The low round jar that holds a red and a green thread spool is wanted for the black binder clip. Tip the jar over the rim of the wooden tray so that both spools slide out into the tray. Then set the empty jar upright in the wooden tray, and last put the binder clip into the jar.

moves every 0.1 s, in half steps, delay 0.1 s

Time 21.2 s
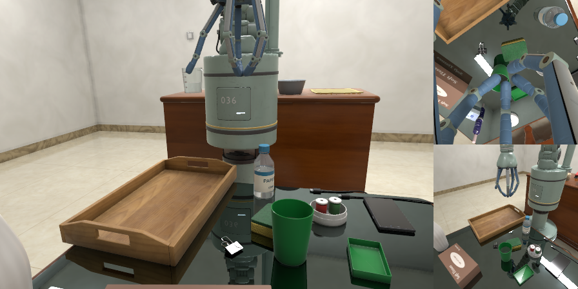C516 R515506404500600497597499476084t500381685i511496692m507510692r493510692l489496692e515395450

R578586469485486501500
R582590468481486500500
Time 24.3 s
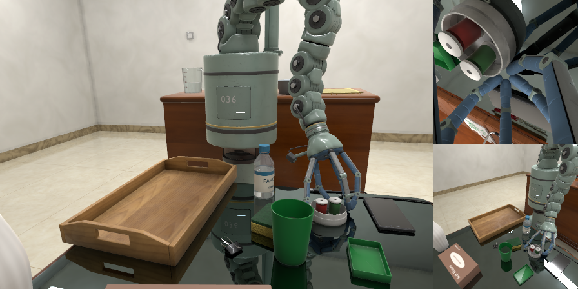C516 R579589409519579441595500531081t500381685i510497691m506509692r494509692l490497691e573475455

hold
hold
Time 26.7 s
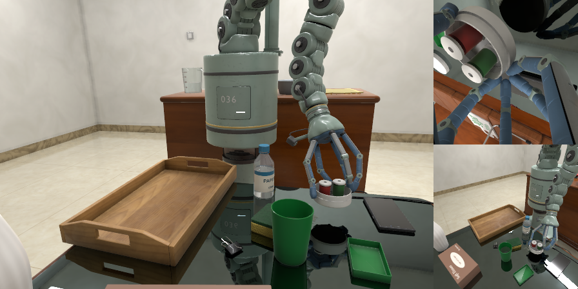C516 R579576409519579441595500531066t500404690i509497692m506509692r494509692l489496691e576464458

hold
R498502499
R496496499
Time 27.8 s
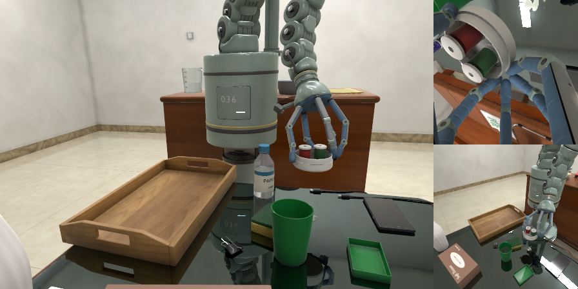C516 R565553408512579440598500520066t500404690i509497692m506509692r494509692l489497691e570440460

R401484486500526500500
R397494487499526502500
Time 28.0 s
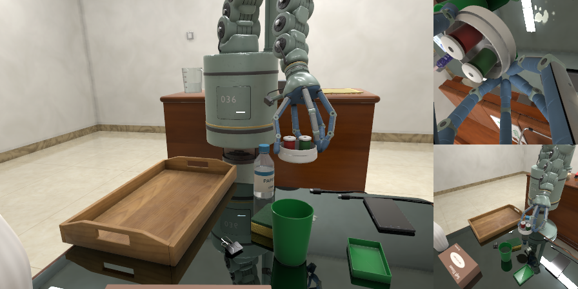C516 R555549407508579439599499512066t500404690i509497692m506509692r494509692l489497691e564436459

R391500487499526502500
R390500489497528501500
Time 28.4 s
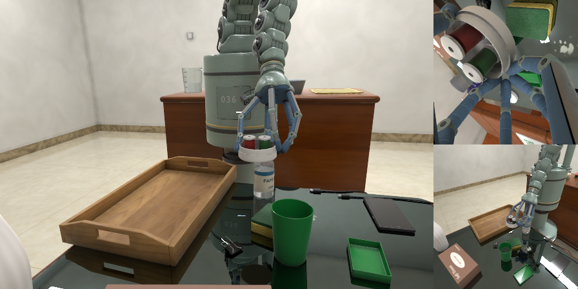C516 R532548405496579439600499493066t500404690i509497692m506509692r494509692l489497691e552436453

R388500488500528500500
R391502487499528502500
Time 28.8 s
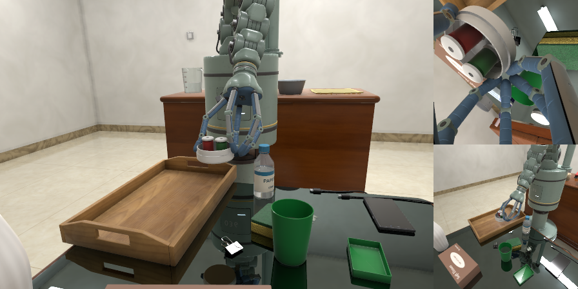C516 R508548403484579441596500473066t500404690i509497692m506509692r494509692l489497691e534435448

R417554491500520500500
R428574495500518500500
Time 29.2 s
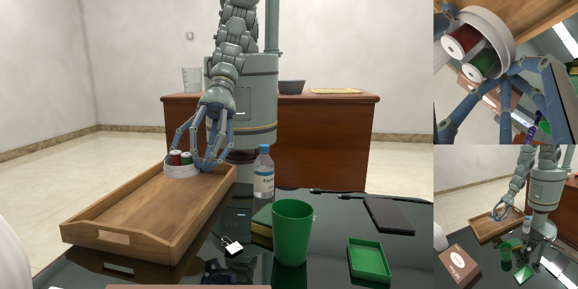C516 R489558400476579444591499459066t500404690i509497692m506509692r494509692l489497691e522445442

R453536490489534484500e429536485
R458514488483540475500
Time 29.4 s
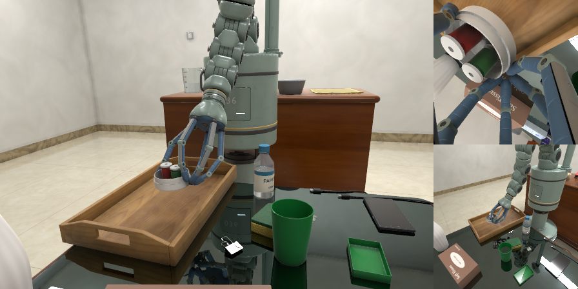C516 R483565400473579445587496451066t500404690i509497692m506509692r494509692l489497691e516452440

R458498488480544470500
R459496490479544468500
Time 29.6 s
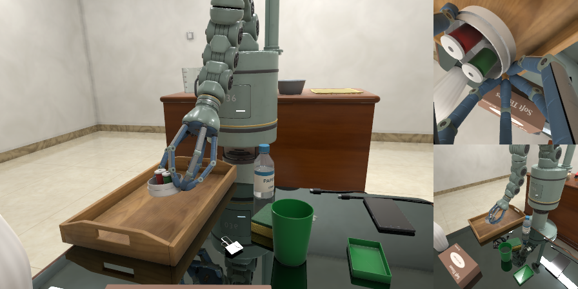C516 R478566398471578444578486439066t500404690i509497692m506509692r494509692l489497691e508453438

R459490490477544469500
R460492495477544469500
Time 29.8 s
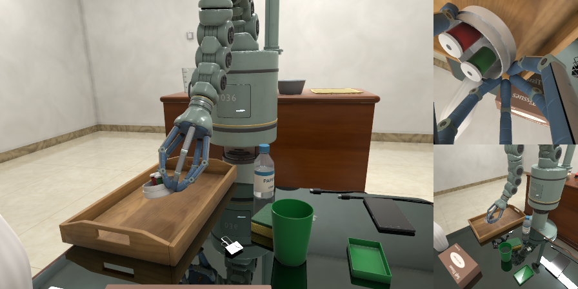C516 R473566397471577443565472429066t500404690i509497692m506509692r494509692l489497691e499453439

R459494497477544469500
R458492499475544468500
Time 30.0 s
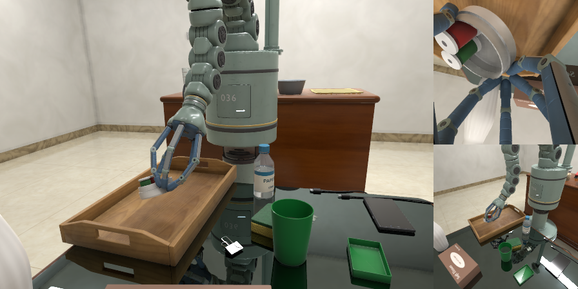C516 R469565396470575441549459423066t500404690i509497692m506509692r494509692l489497691e492453441

R458492501473542468500
R460492506473542468500
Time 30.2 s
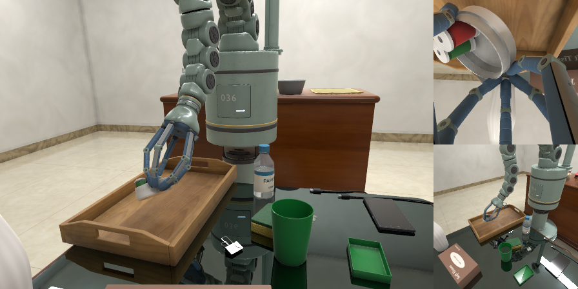C516 R465565396469574440531448420066t500404690i509497692m506509692r494509692l489497691e485454444

R463496509471542467500e433522556
R467496510470540469500e439528564
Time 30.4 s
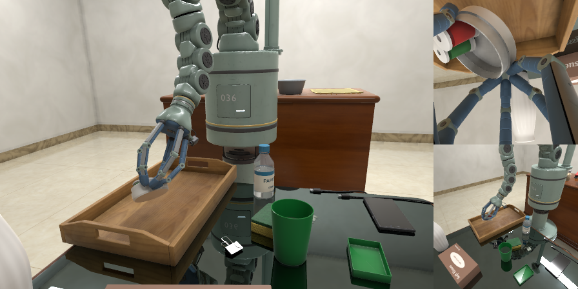C516 R460564397468571437512437423066t500404690i509497692m506509692r494509692l489497691e478456449

R468496513468538468500e446532562
R474496515466536468500
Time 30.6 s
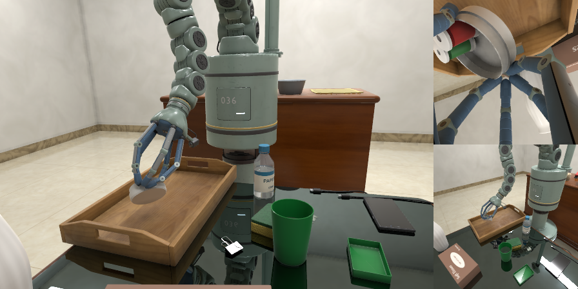C516 R457563398466568435492429430066t500404690i509497692m506509692r494509692l489497691e471459455

R479502518467536466500
R483502520465534467500
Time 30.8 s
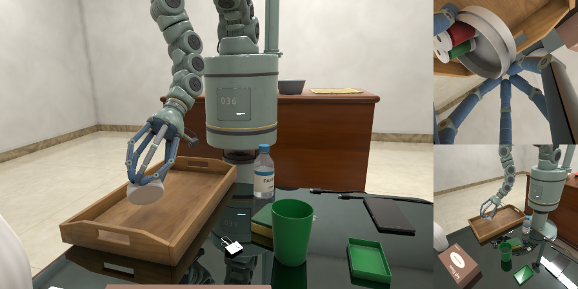C516 R453562399465564431475423441066t500404690i509497692m506509692r494509692l489497691e467462461

R483502520466532470500
R487508521468528470500
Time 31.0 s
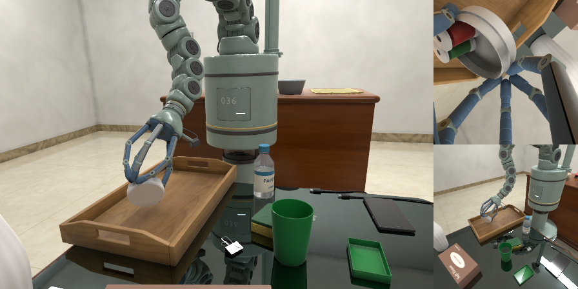C516 R451562400463559428459420456066t500404690i509497692m506509692r494509692l489497691e463467467

R490506518467524472500
R490508518467522472500
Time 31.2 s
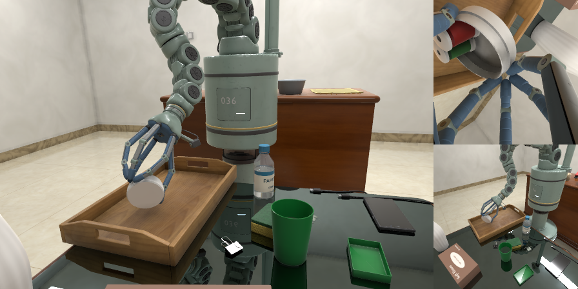C516 R450562402462555426446421470066t500404690i509497692m506509692r494509692l489497691e461472472

R491510520468520475500
R494510519468520477500
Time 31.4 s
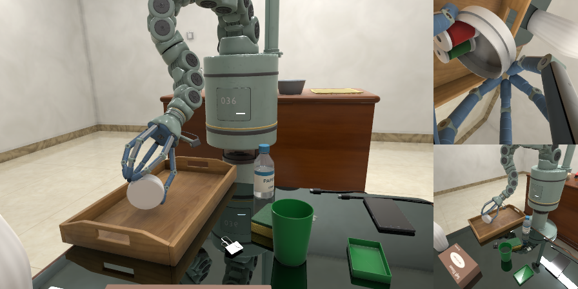C516 R449563404461549422436425484066t500404690i509497692m506509692r494509692l489497691e460477476

R496512518466518476500
R497516516465516478500
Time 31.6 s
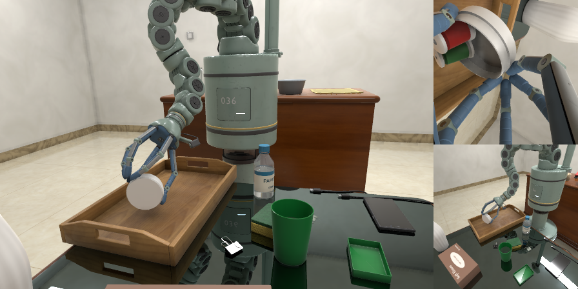C516 R448563406459543420429429498066t500404690i509497692m506509692r494509692l489497691e460482478

R495516515465514480500
R495516515463512484500
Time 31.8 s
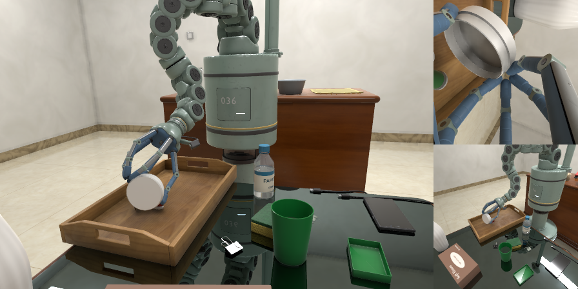C516 R447565408458537417424436511066t500404690i509497692m506509692r494509692l489497691e461488478

R497514514466510487500
R503510509472506490500
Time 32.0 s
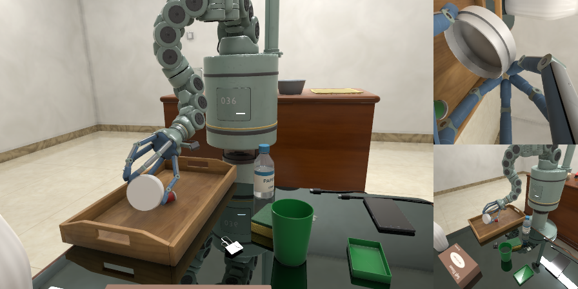C516 R446566409456529415421443522066t500404690i509497692m506509692r494509692l489497691e464495476

R500506506483504494500
hold
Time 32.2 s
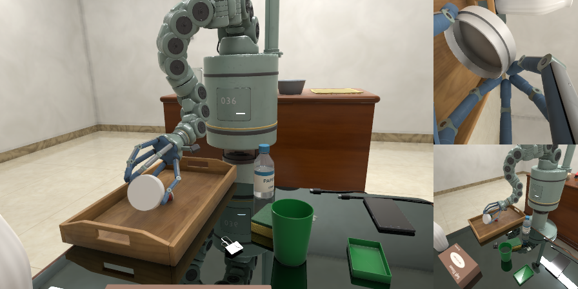C516 R447566410455521413419449529066t500404690i509497692m506509692r494509692l489497691e468501474

hold
hold
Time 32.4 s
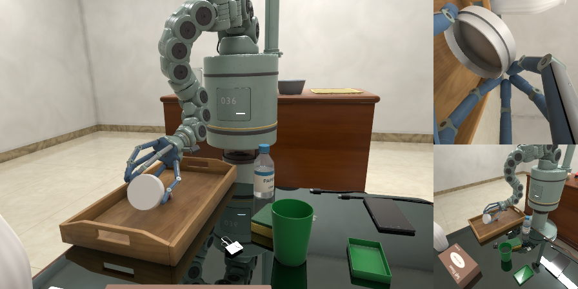C516 R447567410455519413419451531066t500404690i509497692m506509692r494509692l489497691e469503473

hold
hold
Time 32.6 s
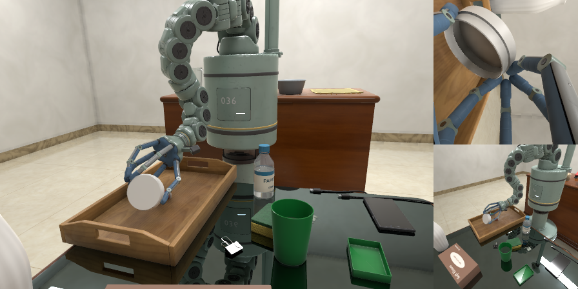C516 R447567410455519413419451531066t500404690i509497692m506509692r494509692l489497691e469503473

hold
hold
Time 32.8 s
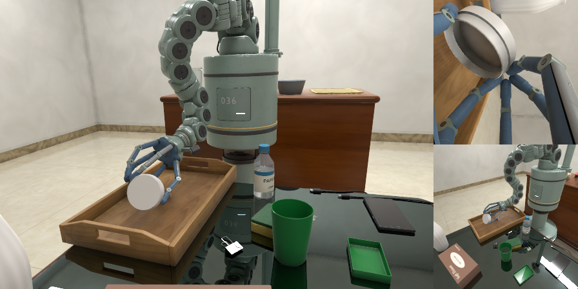C516 R447567410455519413419451531066t500404690i509497692m506509692r494509692l489497691e469503473

hold
R499490496517504506500
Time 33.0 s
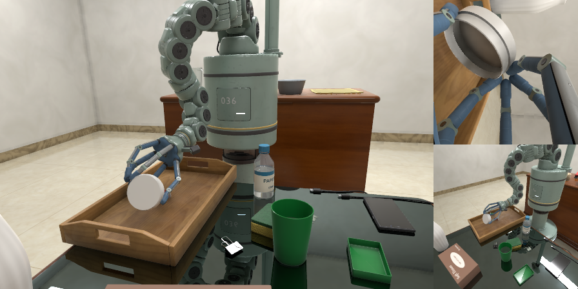C516 R447567410455519413419451531066t500404690i509497692m506509692r494509692l489497691e469503473

R499480489535504514500
R503470480550502521500
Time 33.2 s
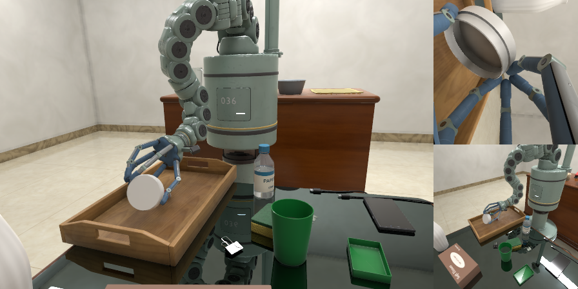C516 R446566410453522414420448530066t500404690i509497692m506509692r494509692l489497691e469500473

R506470475559498526500e497394482
R508472469561492531500e513396460
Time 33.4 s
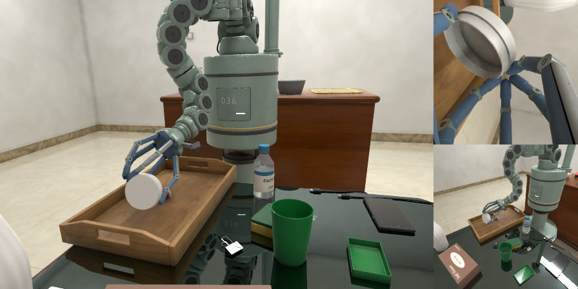C516 R446564409450533420425438521066t500404690i509497692m506509692r494509692l489497691e467490474

R508482471561484531500e525408445
R508488471561480533500e537416439
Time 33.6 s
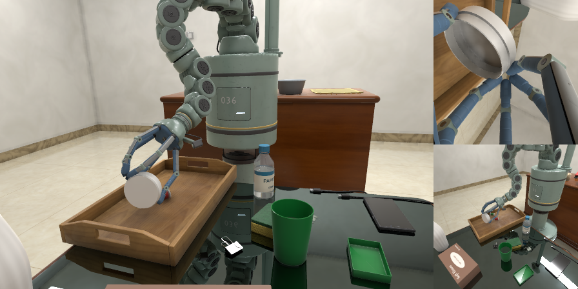C516 R447562406448544427432427505066t500404690i509497692m506509692r494509692l489497691e468479470

R506490468559476532500
R511496468557472532500
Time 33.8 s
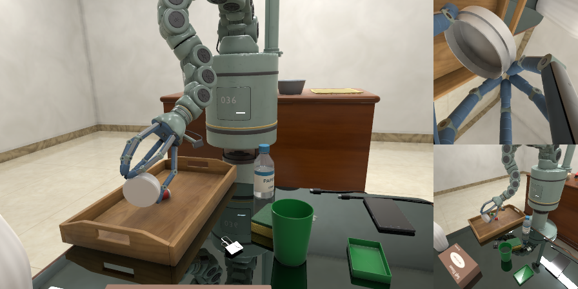C516 R447561403447554434441421483066t500404690i509497692m506509692r494509692l489497691e472470463

R511504472557470532500
R512508470555466531500
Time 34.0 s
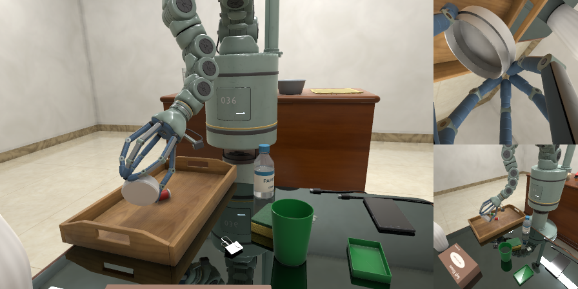C516 R448561401447561441453421461066t500404690i509497692m506509692r494509692l489497691e477464456

R513512473554464528500
R516520476552462528500
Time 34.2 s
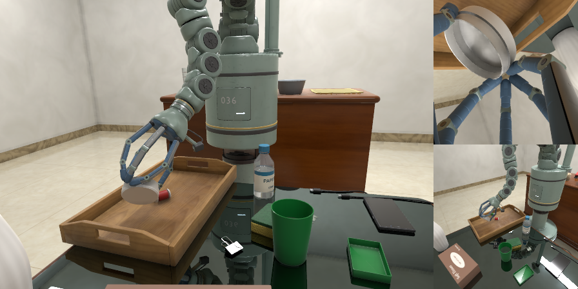C516 R450562398446566447468426441066t500404690i509497692m506509692r494509692l489497691e484460448

R516524478552460528500
R516528484551458525500
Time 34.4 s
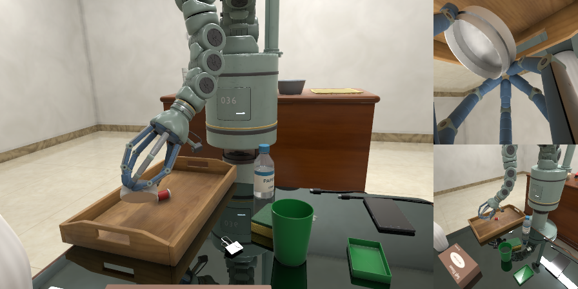C516 R451565395447570452484436424066t500404690i509497692m506509692r494509692l489497691e490458441

R517530487549456525500
R521538494549454525500
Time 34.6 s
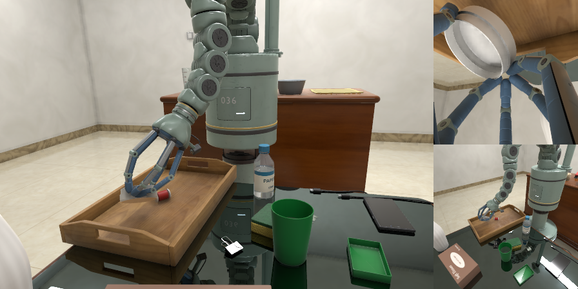C516 R453567393447573457502451413066t500404690i509497692m506509692r494509692l489497691e496458436

R520538496547452524500
R517540499543456523500
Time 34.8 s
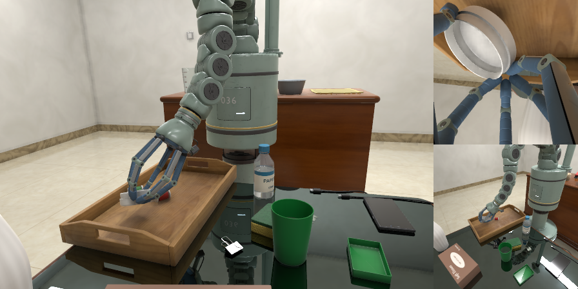C516 R455572393447575462521468408066t500404690i509497692m506509692r494509692l489497691e501461433

R513544504537460521500
R511546504525472513500
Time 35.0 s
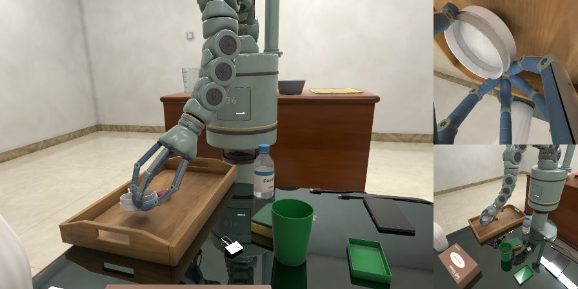C516 R457576393446577465538485409066t500404690i509497692m506509692r494509692l489497691e504464431

R504542501515484507500
R501536503
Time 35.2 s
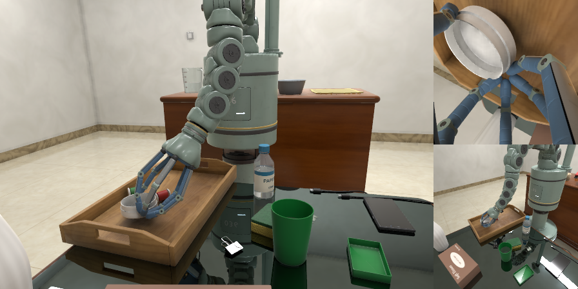C516 R458581393446578467549497413066t500404690i509497692m506509692r494509692l489497691e506469430

R501526503
R500510500
